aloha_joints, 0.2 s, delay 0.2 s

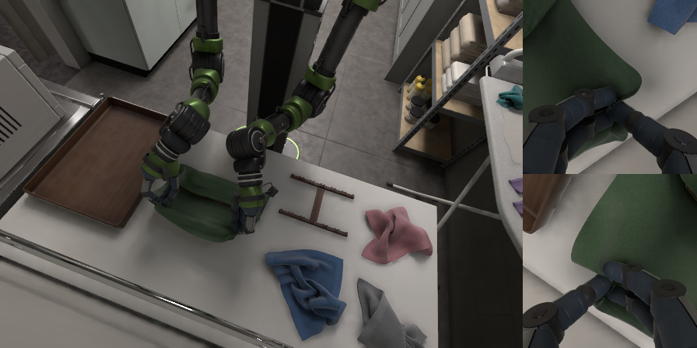R joints -18 15 97 -43 -68 -114, 670 -119 954, 43 1 -90, -68 66 -32, 0, tips 0 -7 145, 12 2 148, -12 4 147. L joints -19 15 97 -44 -68 -113, 668 115 953, 44 -1 -90, 67 67 32, 0, tips 0 7 144, 12 -4 147, -12 -3 147. Torso joints 649. Base. Camera 864 177 1628, -48 -8 -87, -32 94 9
[-0.330, 0.262, 1.694, -0.770, -1.195, -1.968, 0.00, 0.000, 0.007, 0.144, 0.012, -0.004, 0.147, -0.012, -0.003, 0.147, -0.319, 0.266, 1.694, -0.755, -1.193, -1.985, 0.00, 0.000, -0.007, 0.145, 0.012, 0.002, 0.148, -0.012, 0.004, 0.147, 0.649, 0.000, 0.000, 0.000]

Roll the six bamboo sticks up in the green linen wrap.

[-0.376, 0.090, 1.855, -0.944, -1.033, -1.794, 0.00, 0.000, -0.017, 0.130, 0.012, 0.016, 0.135, -0.012, 0.018, 0.135, -0.364, 0.094, 1.854, -0.935, -1.023, -1.807, 0.00, 0.000, 0.020, 0.129, 0.012, -0.021, 0.135, -0.012, -0.018, 0.135, 0.649, 0.000, 0.000, 0.000]
